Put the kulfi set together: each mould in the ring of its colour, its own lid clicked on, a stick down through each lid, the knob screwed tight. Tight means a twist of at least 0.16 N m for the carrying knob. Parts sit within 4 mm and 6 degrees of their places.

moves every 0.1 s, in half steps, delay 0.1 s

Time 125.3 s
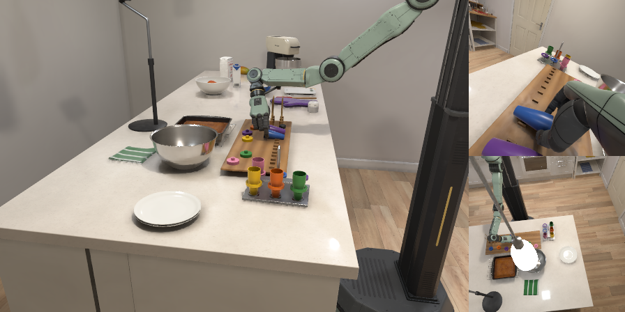C522 R539630638522598496484500401019t520529648i520583649m508551586r487548576e605560640

Rm500500496r500500497
Rm500500496r500500497
Rm500500496r500501497
hold
R500496500m500500496r500501497
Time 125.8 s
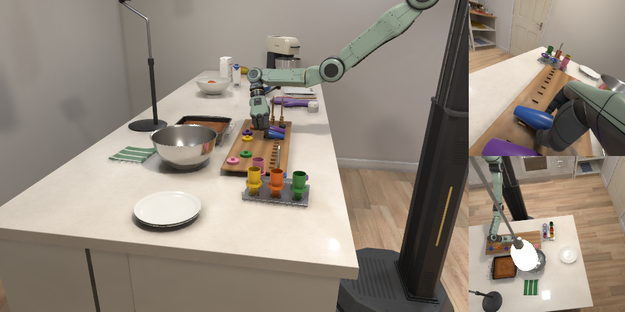C522 R539630638522598496484500401019t520529649i520583650m508552580r487549571e605560640

R500490500
R500478500m500501497r500501497
R502468496
R503458484498498506500
R503454466497496512500m500502499r500502499
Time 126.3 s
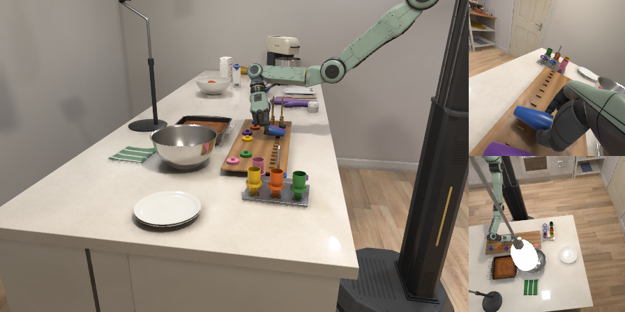C522 R539623636520598496484499401020t520529649i520583650m508553576r487550568e608562639

R505462443496492520500
R508472427496488528500
R509478413495486535500
R510480399491484539500
R511482389489484543500
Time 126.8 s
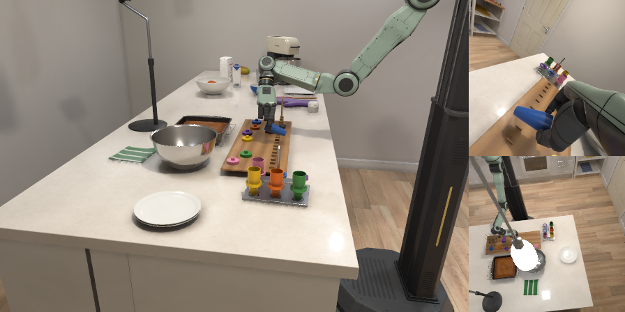C522 R540614616492599493497493400020t520529649i520583650m508554575r487552567e622575628

R511482385490482545500
R511482385492482547500
R511484383490482547500
R511486383490482547500
R511488385490482547500
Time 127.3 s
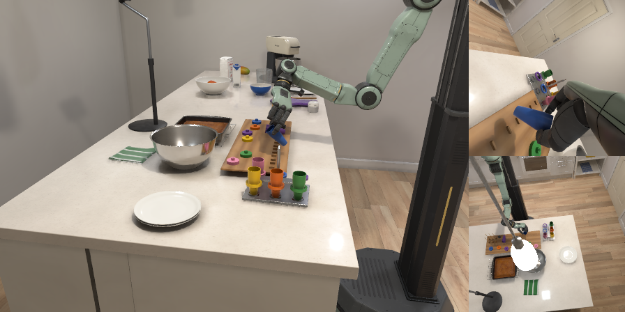C522 R541609580450584480519489403020t520529649i520583650m508554575r487552567e640584617

R511492387490482547500
R509498385490480547500
R509504385490480547500
R509508385490482549500
R507512393492484545500
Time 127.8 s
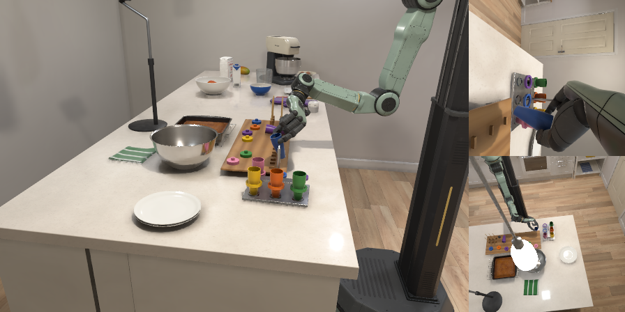C522 R542607551426557465538494408020t520529649i520583650m508554576r487552567e653588611

R506512405491484541500
R504508425493486533500
R502506452496492520500
R500504476497496512500
R499502492
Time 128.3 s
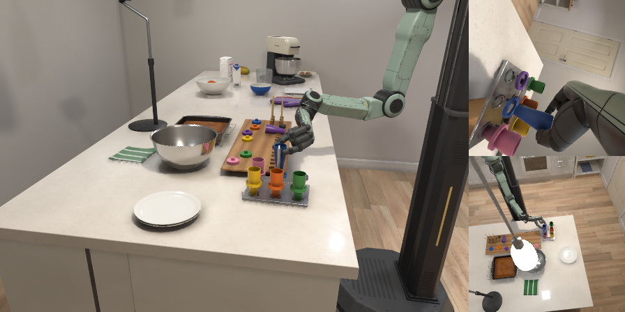C522 R542608533417535456547501412020t520529649i520583650m508554576r487552567e656588609

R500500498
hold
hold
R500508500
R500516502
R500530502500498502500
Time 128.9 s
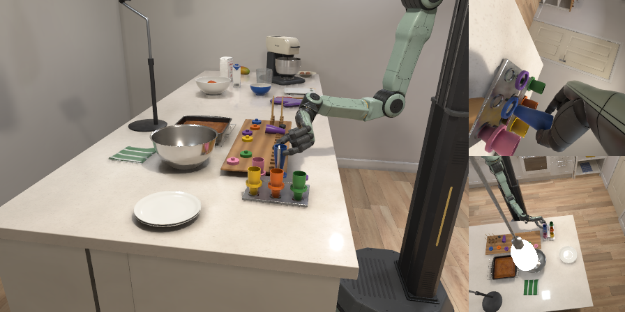C522 R542610533418535455548500412020t520529649i520583650m508554576r487552567e656588609

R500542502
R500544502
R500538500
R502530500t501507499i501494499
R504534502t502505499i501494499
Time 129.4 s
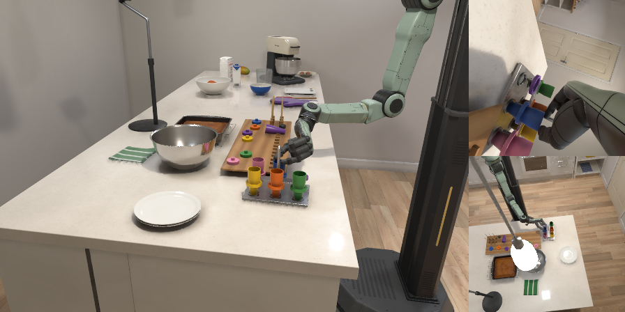C522 R542618533417533454548501412006t518540646i521575648m508554575r487552567e655588609

R502536502i501493498
R504536500
R504536500t502496501i500498499m500500502r500499503
Rt501486502i499508500m500498508r500497508
Rt502480503i499514501m500497510r500498507
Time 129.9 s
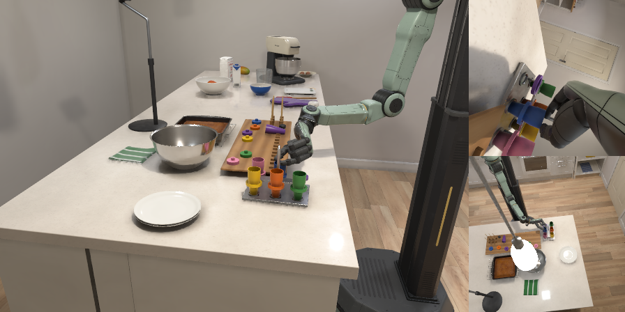C522 R542618533417531454548499412005t518541646i521576649m508554577r487551569e654588609

Rt502481502i499515501m500499510r500497508
Ri499515501r500499506
Rt500496500i499514501m500500503
Ri500515501m500500502
Ri500516501
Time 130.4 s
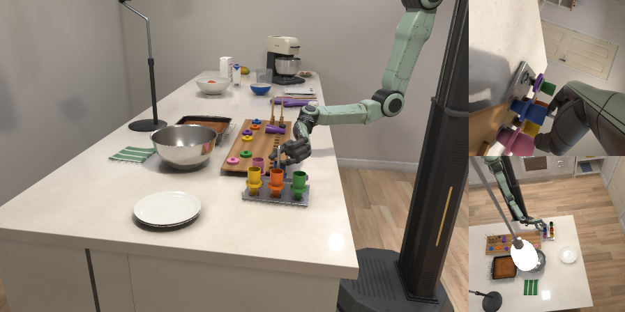C522 R541618535417531455547498412028t520521649i520584649m508552589r487548580e654588609

Ri500518501
Ri500519501
Ri500520501
Ri500521501
Ri500522501
Ri500523501
Ri500524501
Ri500525500
Ri501526500
Ri501526500
